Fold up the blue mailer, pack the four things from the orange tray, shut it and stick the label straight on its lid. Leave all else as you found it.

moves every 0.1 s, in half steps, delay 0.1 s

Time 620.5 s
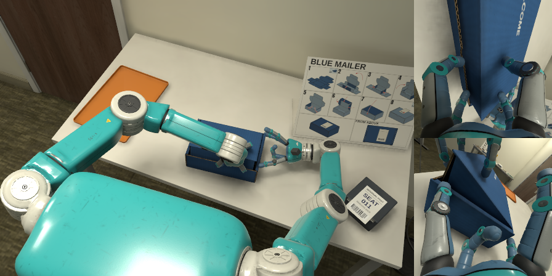C555 R552756418404520518521518596126t500433626i594500609m500577622r517500579e583722343 L524752405512589544447468579076t500547623i547500623m500457623r451500623e450687398

R561468484496518478500t500490495m500501499 L499524487t500494500i492500500m500504500r510500500
R557472481496518478500t500490495 L497526493t500497500i497500500m500501500r507500500
R535480486497512486500t500495497 L497522499t500501500i502500500m500497500r503500500
Re514488486 L500518500t500503500i504500500m500496500r501500500
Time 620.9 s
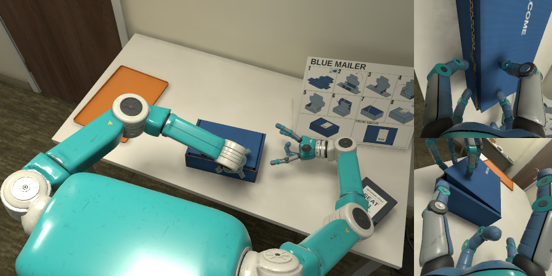C555 R564751416410534528535517592126t500423621i594500609m500577621r517500579e596719331 L524757403512589544447468579068t500542623i540500623m500460623r456500623e451690398

Rt500499499 L500510500t500503500i505500500m500495500r499500500
R500498500 Lt500504500i506500500m500494500r496500500
hold
Lr496500500
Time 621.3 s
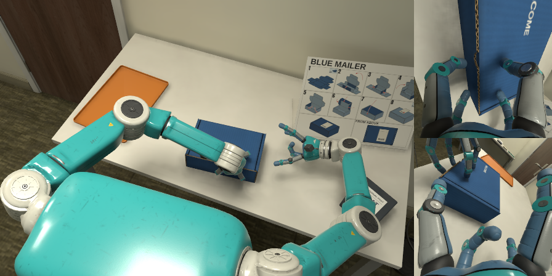C555 R564752416410534528535517592126t500422620i594500609m500578621r517500579e596718331 L524759404512589544447468579078t500546623i546500623m500455623r454500623e451691397

Lr497500500
L499498498
hold
R502498499 Lr500500501
Lr501500500
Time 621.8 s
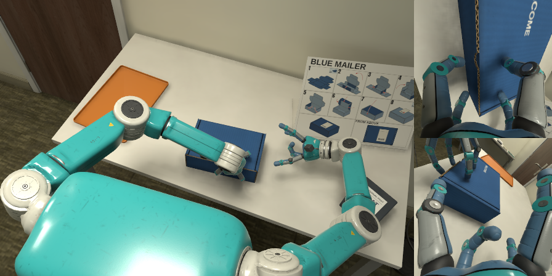C555 R564752416410534528535517592126t500422620i594500609m500578621r517500579e596718331 L524759404512589544447468579080t500547623i547500623m500453623r452500623e451691397

hold
hold
L497480493
L489460489r502500500
L468440502498500501500r501500500
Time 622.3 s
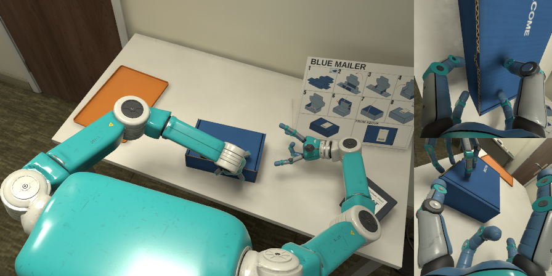C555 R564752416410534528535517592126t500422620i594500609m500578621r517500579e596718331 L524756403512589544448468579080t500547623i547500623m500453623r453500623e450689398

L444430520494500502500
L431424532493500503500
L428422535491500504500
L427422533493500503500
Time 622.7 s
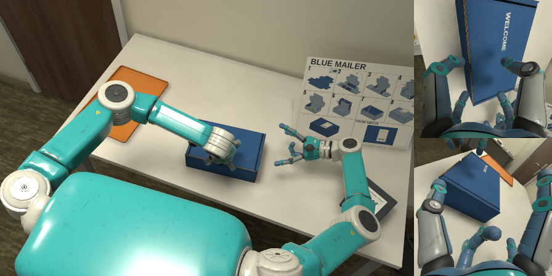C555 R564752416410534528535517592126t500422620i594500609m500578621r517500579e596718331 L512742407511591540448471580080t500547623i547500623m500453623r453500623e436679407

L427424533493500503500
L425424534493500503500
L433428531493500503500
L458454519494500502500
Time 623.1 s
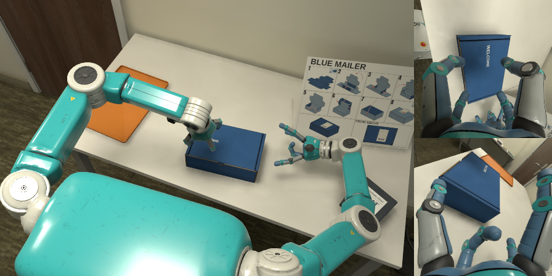C555 R564752416410534528535517592126t500422620i594500609m500578621r517500579e596718331 L495724415509593534449475582080t500547623i547500623m500453623r453500623e419671412

L485484506
hold
hold
R497466499
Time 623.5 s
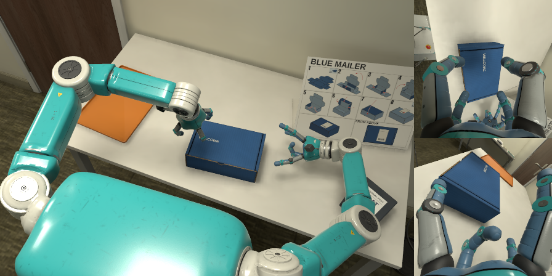C555 R564752416410534528535517592126t500422620i594500609m500578621r517500579e596718331 L493722416509594533449476582080t500547623i547500623m500453623r453500623e417670412

R498436501
R500424500
R499430498
R499454498 L499496498
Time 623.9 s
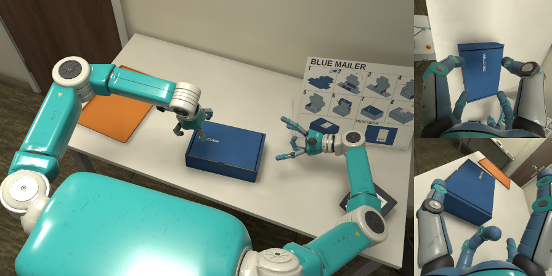C555 R564738416410534528535517592126t500422620i594500609m500578621r517500579e599713329 L493722416509594533449476582080t500547623i547500623m500453623r453500623e417670412

hold
hold
hold
B500500496
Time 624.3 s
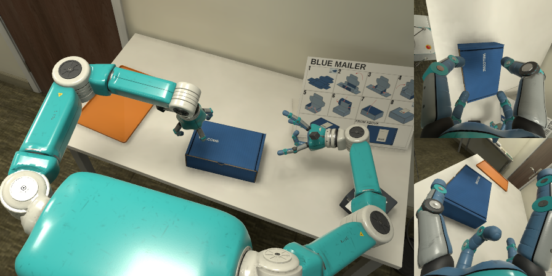C555 R564736416410534528535517592126t500422620i594500609m500578621r517500579e600712329 L493722416509594533449476582080t500547623i547500623m500453623r453500623e417670412

B500500485
B500500469
R502496495 L502498495 B500499454
R503498497500502500500 L503498497 B500498443
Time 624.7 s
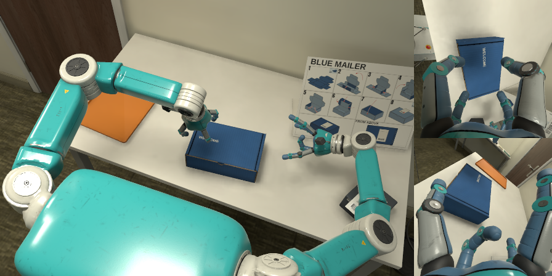C555 R574736405414534537544517588126t500422620i594500609m500578621r517500579e601712319 L503722413512594532458476587080t500547623i547500623m500453623r453500623e425670416

R502498499 B500496435
B500494432
R501498497 B500491432
B500489438
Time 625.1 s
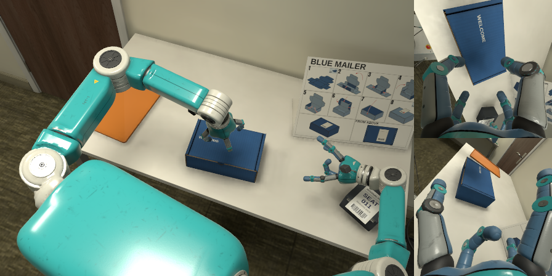C555 R590736383423534554562517577126t500422620i594500609m500578621r517500579e599712292 L522722405518594529476476594080t500547623i547500623m500453623r453500623e447670423

R500498500 L502498499 B500486446
Ri504500497 B501484458
B501482471
R499498501 L499498501 B502481486
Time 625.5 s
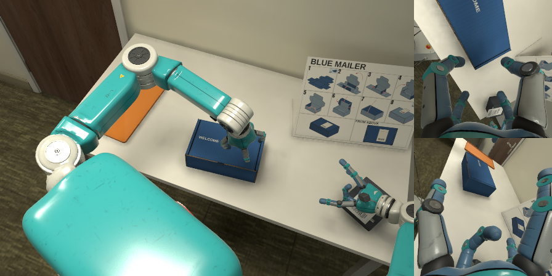C555 R597736371429534562569517570126t500422620i597500607m500578621r517500579e595712276 L531722399521594527486476596080t500547623i547500623m500453623r453500623e460670425

L494496500
hold
hold
hold
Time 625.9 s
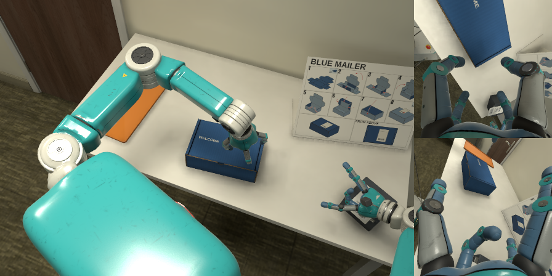C555 R597736369430534563570517569126t500422620i598500606m500578621r517500579e594712275 L532722399521594527487476596080t500547623i547500623m500453623r453500623e461670425

hold
hold
B500500500 E493501
E473503
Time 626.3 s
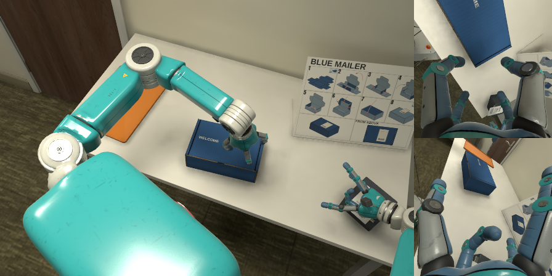C555 R597736369430534563570517569126t500422620i598500606m500578621r517500579e594712274 L532722398521594527487476596080t500547623i547500623m500453623r453500623e461670425

E448504
R497496503 L499496501 E435505
R499500507 L499500504 E443504
L496498499
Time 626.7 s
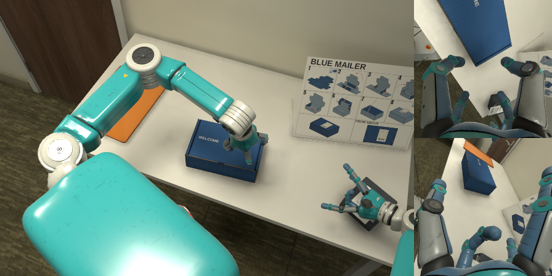C555 R597736369430534563570517569126t500422620i598500606m500578621r517500579e594712275 L532722399521594527487476596080t500547623i547500623m500453623r453500623e461670425

hold
hold
R499498497 L501498498
L503498499
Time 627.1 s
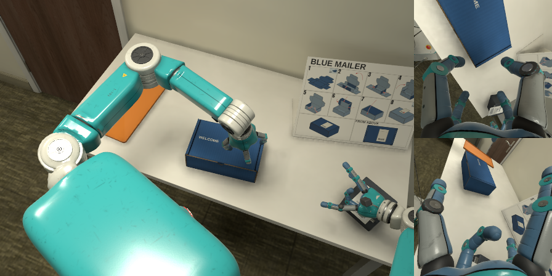C555 R597736370430534563570517569126t500422620i598500606m500578621r517500579e594712275 L532722399521594527487476596080t500547623i547500623m500453623r453500623e461670425

R500496496
L499496497
R501492494498506495500t500514503i466500517m500486503r473500537
R505484491496516487500t500522503i463500517m500483503r456500544
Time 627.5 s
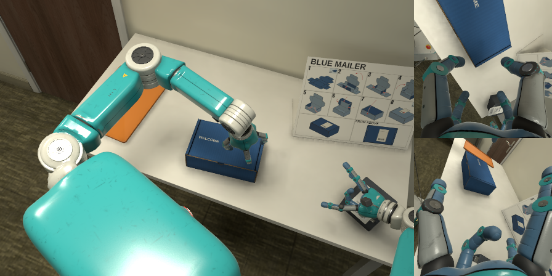C555 R597736369431535563571516568126t500425621i594500610m500575621r516500586e595712274 L532722399521594527487476596080t500547623i547500623m500453623r453500623e461670425

R507480486492524480500t500520502i467500513m500484502
R507484483491526477500t500515500i480500504m500488500
R507492483491528477500t500511500i486500501m500489500
R507496486491528477500t500511500i487500500m500489500
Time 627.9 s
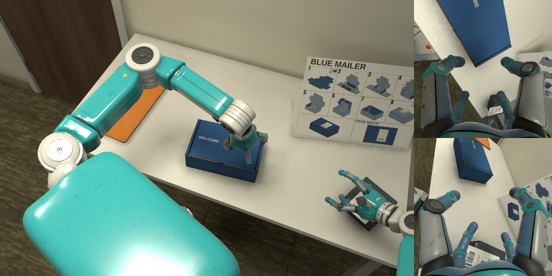C555 R599734366451549572585508552096t500448623i558500623m500557623r475500623e596706261 L532722399521594527487476596080t500547623i547500623m500453623r453500623e461670425

R506496485491528477500t500511500i488500500m500488500
R506496485491528477500t500510500i488500500m500488500
R507496486491528477500t500511500i488500500m500488500
R507496486491528477500t500512500i488500500m500488500
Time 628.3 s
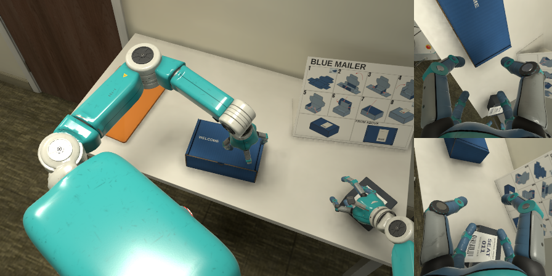C555 R601734363476560576594496533069t500460623i544500623m500543623r474500623e597697252 L532722398521594527487476596080t500547623i547500623m500453623r453500623e461670425

R507496486491528477500t500512500i488500500m500488500
R506496485491528477500t500506500i488500500m500488500
R506496485491528477500t500503500i492500500m500495500
R506496485491528477500t500509497i489500497m500488497r512500496
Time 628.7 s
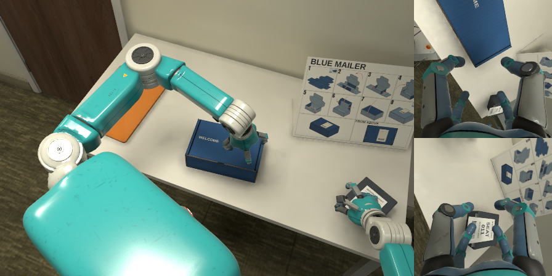C555 R603735360505567574597479512046t500471623i530500623m500531623r474500623e597688249 L532722399521594527487476596080t500547623i547500623m500453623r453500623e461670425

R507498486490530477500t500503500i497500500m500496500r499500500
R506498488491530475500t500506498i492500498m500491498r507500498
R508498489492530476500t500497501i500500501m500501501r494500501
R508500489491530477500r496500501
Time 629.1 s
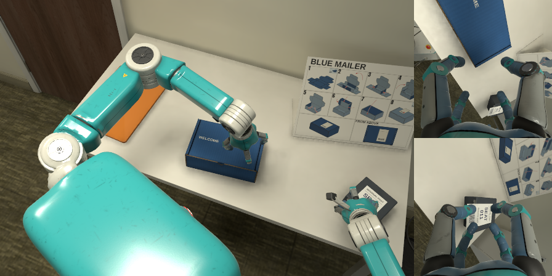C555 R606735357533568565592462493036t500475622i525500622m500525622r477500622e597690250 L532722399521594527487476596080t500547623i547500623m500453623r453500623e461670425

R508506489491530477500t500497501
R508512489491528477500
R511532492492524480500e501534532
R515564501494518486500e498546530
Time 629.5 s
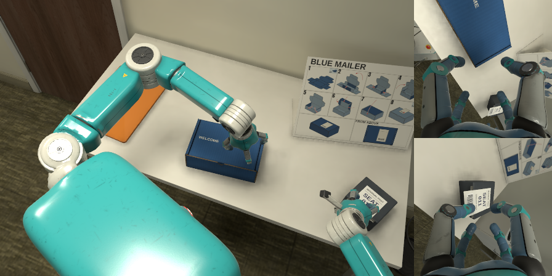C555 R608739355553565554584449480040t500473623i526500623m500527623r474500623e598696256 L532722399521594527487476596080t500547623i547500623m500453623r453500623e461670425

R513564505496510491500
R505532503
hold
hold
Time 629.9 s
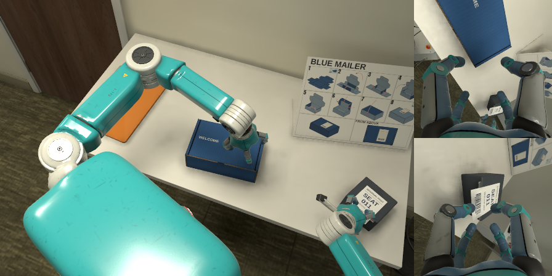C555 R610748356558564551581446477040t500473623i526500623m500527623r474500623e597702259 L532722399521594527487476596080t500547623i547500623m500453623r453500623e461670425

hold
R499510497510500489500t500502499i497500499m500496499r503500499
R498522495518500478500t500510497i486500495m500485495r515500495
R495528493521500473500t500503499i496500499m500495499r505500499
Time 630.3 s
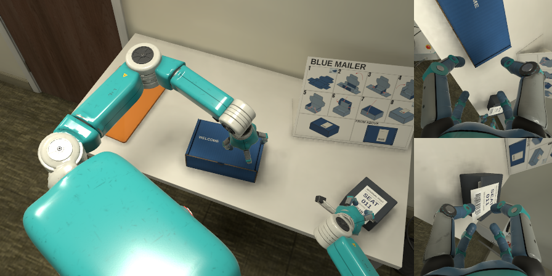C555 R610750356562556554577441473034t500476622i523500622m500523622r477500622e596706258 L532722399521594527487476596080t500547623i547500623m500453623r453500623e461670425

R496526495523500474500t500511496i485500494m500485494r515500494
R496526495523500474500t500497502i505500503m500506503r494500503
R497526496521500473500i506500503e479548493
R504520502515500481500
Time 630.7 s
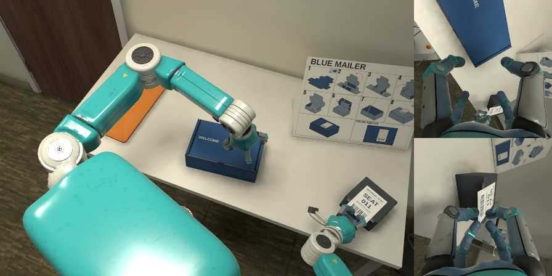C555 R610756356572532562563433461030t500478623i521500622m500521623r479500623e591717255 L532722398521594527487476596080t500547623i547500623m500453623r453500623e461670425

R511512510510500489500
R514506512505500496500
R514504512
R510500507
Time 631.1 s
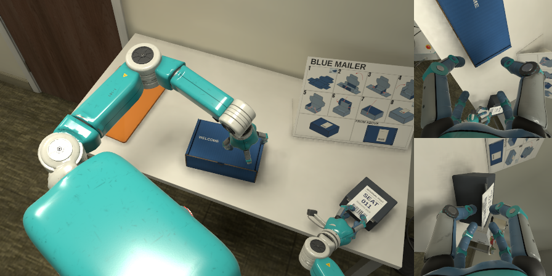C555 R613758358573528563561432459034t500477623i523500623m500524623r476500623e590720257 L532722399521594527487476596080t500547623i547500623m500453623r453500623e461670425

hold
R500496500
hold
Rt500504500i496500500m500495500r505500500
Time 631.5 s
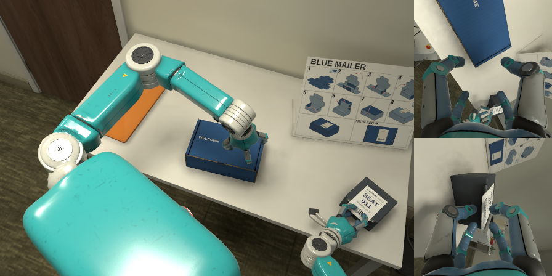C555 R614758359573528563561432459034t500477623i524500623m500524623r476500623e590720257 L532722399521594527487476596080t500547623i547500623m500453623r453500623e461670425

Rt500505500i495500500m500494500
Rt500505500r506500500
Rt500505500i495500500m500494500r506500500
Rt500505500i495500500m500494500r506500500
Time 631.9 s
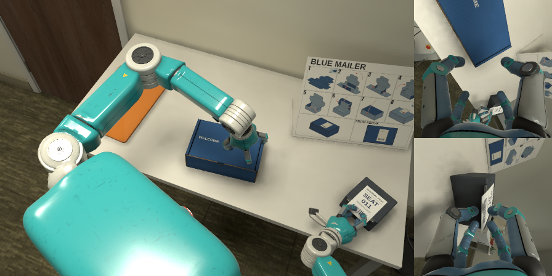C555 R614758359573528563561432459023t500482623i519500623m500518624r482500624e590720257 L532722399521594527487476596080t500547623i547500623m500453623r453500623e461670425

Rt500505500i495500500m500494500r506500500
Rt500505500i495500500m500494500r506500500
Rt500505500i495500500m500494499r506500499
Rt500505500i495500500m500494499r506500499
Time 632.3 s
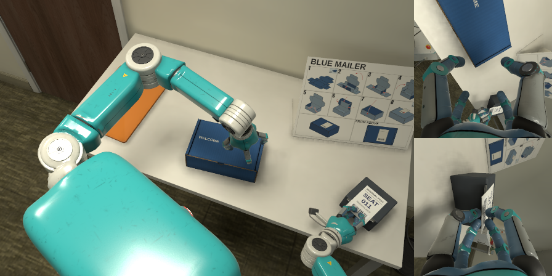C555 R614758359573528563561432459008t500489623i513500623m500511623r489500623e590720257 L532722399521594527487476596080t500547623i547500623m500453623r453500623e461670425

Rt500505500i495500500m500494500r506500500
Rt500505500i494500500m500495500r505500500
Rt500505500i494500500m500500499r506500500
Rt500504499i498500499m500496498r504500498
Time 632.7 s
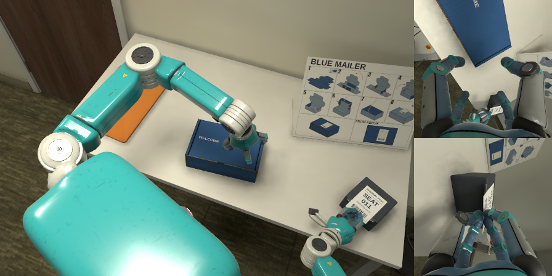C555 R613758358573528563561432459003t500492624i509500625m500509624r492500625e590720257 L532722398521594527487476596080t500547623i547500623m500453623r453500623e461670425

Rt500513491i481500487m500479486r520500486
Rt500523481i468500471m500466472r534500470
Rt500526478i464500466m500463466r538500464
Rt500527476i463500462m500461461r539500460
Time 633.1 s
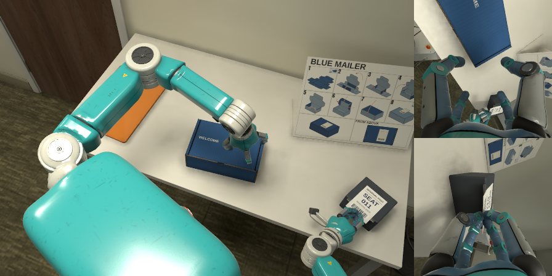C555 R614757359573527563560432459000t500495622i507500622m500506623r494500623e590720257 L532722398521594527487476596080t500547623i547500623m500453623r453500623e461670425

Rt500527475i463500461m500461459r539500458
hold
Rt500527476
hold
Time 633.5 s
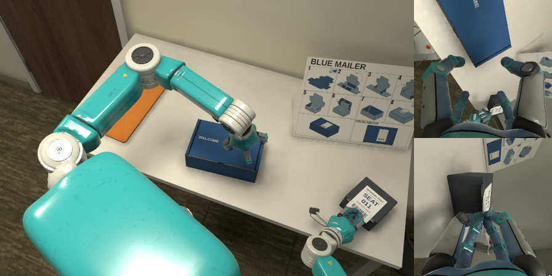C555 R614757359573526563560432458000t500495622i507500622m500506623r494500623e590720257 L532722398521594527487476596080t500547623i547500623m500453623r453500623e461670425

hold
R490502493
R486500488
R479498484
